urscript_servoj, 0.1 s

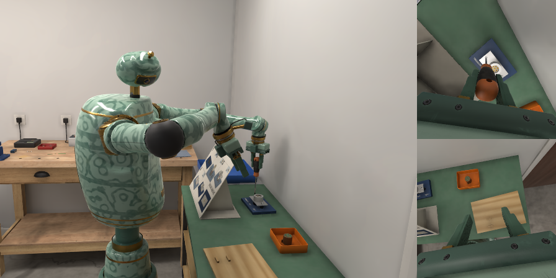R joints 110 57 -93 129 108 -94 -93, 438 -200 354, 46 12 -88, 25 -97 0, 59. L joints 85 44 -84 67 115 -106 108, 566 362 204, 3 4 -100, 78 -63 0, 32. Torso joints 428. Base. Camera 343 -1260 686, -2 98 -21, 100 2 4
servoj([1.9244, 1.0025, -1.6164, 2.2567, 1.8836, -1.6324, -1.6164]) # right
rq_move(119) # right
servoj([1.4818, 0.7725, -1.4620, 1.1759, 2.0052, -1.8455, 1.8795]) # left
rq_move(182) # left
set_torso([0.428])
set_base([0.000, 0.000, 0.0000])

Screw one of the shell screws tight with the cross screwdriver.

servoj([1.4736, 0.7696, -1.4647, 1.1698, 1.9968, -1.8320, 1.9106]) # left
rq_move(255) # left
set_base([0.000, 0.000, -0.0001])
